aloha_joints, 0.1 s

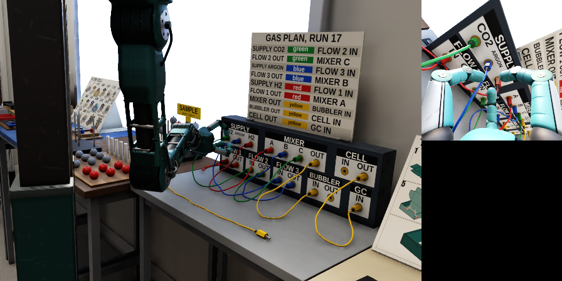R joints -59 4 103 -4 -41 71, 440 404 145, 94 33 -8, 32 -78 54, 30, tips 0 -23 137, 20 12 137, -20 12 136. Torso joints 725. Base. Camera -50 -882 456, 31 93 -22, 95 -31 3
[-1.024, 0.067, 1.796, -0.068, -0.720, 1.234, 0.21, 0.000, -0.023, 0.137, 0.020, 0.012, 0.137, -0.020, 0.012, 0.136, 0.725, 0.000, 0.000, 0.000]

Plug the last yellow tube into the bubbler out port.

[-1.078, 0.026, 1.882, -0.198, -0.775, 1.398, 0.20, 0.000, -0.023, 0.136, 0.021, 0.012, 0.137, -0.020, 0.012, 0.136, 0.725, 0.000, 0.000, -0.001]
